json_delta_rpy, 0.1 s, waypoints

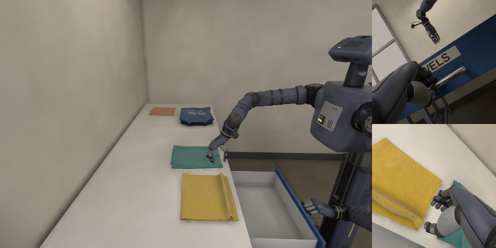R 610 -5 920, -21 1 -98, 98 -3 -21, 40, tips 15 19 124, 21 74 125, 4 74 125, -12 74 122, -27 77 109. L 198 93 684, 77 -17 -62, -62 5 -79, 0, tips 16 -43 122, 22 -53 124, 4 -47 122, -12 -48 120, -28 -57 109. Base. Camera 777 900 1487, 0 -93 -38, -100 0 0

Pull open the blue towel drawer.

{"right": {"position": {"x": -0.7, "y": -0.3, "z": 0.5}, "rotation": {"roll": 0.3, "pitch": 0.4, "yaw": 0.0}, "grip": 0.42, "thumb": {"thumb_x": 0.1, "thumb_y": -0.2, "thumb_z": 0.0}, "index": {"index_x": 0.0, "index_y": 0.1, "index_z": 0.0}, "middle": {"middle_x": 0.0, "middle_y": 0.1, "middle_z": 0.0}, "ring": {"ring_x": 0.0, "ring_y": 0.1, "ring_z": 0.0}, "little": {"little_x": 0.1, "little_y": 0.2, "little_z": 0.0}}, "left": {"position": {"x": -14.2, "y": -1.6, "z": 5.0}, "rotation": {"roll": -0.4, "pitch": -0.2, "yaw": 0.1}, "thumb": {"thumb_x": 5.9, "thumb_y": -34.9, "thumb_z": -21.7}, "index": {"index_x": -2.4, "index_y": 19.2, "index_z": -10.1}, "middle": {"middle_x": 1.4, "middle_y": 4.2, "middle_z": -3.0}, "ring": {"ring_x": 0.4, "ring_y": 2.1, "ring_z": -1.0}, "little": {"little_x": 1.3, "little_y": 2.8, "little_z": -0.9}}}
